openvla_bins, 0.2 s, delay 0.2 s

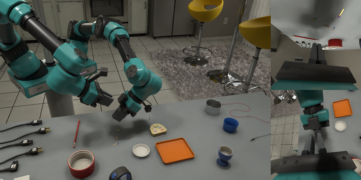R -104 37 836, 72 39 57, 31 55 -77, 12. L -71 108 890, -66 73 20, 27 48 -84, 1. Camera 1451, 1 -85 -53

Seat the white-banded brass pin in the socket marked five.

129 130 130 127 129 127 34 128 128 128 128 128 128 0
